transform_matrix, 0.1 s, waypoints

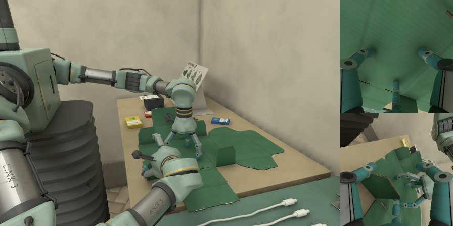R 412 -131 72, -2 95 -31, 83 19 53, 97, tips 0 -56 146, 49 28 146, -49 28 146. L 535 -46 17, 0 -1 -100, 53 85 -1, 107, tips 0 61 146, 53 -31 146, -53 -31 146. Base. Camera 287 -734 441, 26 90 -34, 96 -28 -3
right matrix: -0.561 0.828 -0.022 0.412 0.243 0.190 0.951 -0.131 0.791 0.528 -0.308 0.072; gripper: 0.097; thumb: 0.000 -0.056 0.146; index: 0.049 0.028 0.146; middle: -0.049 0.028 0.146
left matrix: -0.850 0.527 -0.005 0.535 0.527 0.850 -0.009 -0.046 -0.001 -0.010 -1.000 0.017; gripper: 0.107; thumb: 0.000 0.061 0.146; index: 0.053 -0.031 0.146; middle: -0.053 -0.031 0.146
base: 0.000 0.000 0.000

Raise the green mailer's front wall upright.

right matrix: -0.565 0.825 -0.011 0.433 0.245 0.181 0.952 -0.132 0.788 0.535 -0.305 0.093; gripper: 0.098; index: 0.049 0.029 0.146; middle: -0.049 0.028 0.147
left matrix: -0.850 0.527 0.003 0.534 0.527 0.850 -0.001 -0.045 -0.003 0.000 -1.000 0.009; gripper: 0.108; index: 0.053 -0.031 0.147; middle: -0.053 -0.031 0.147
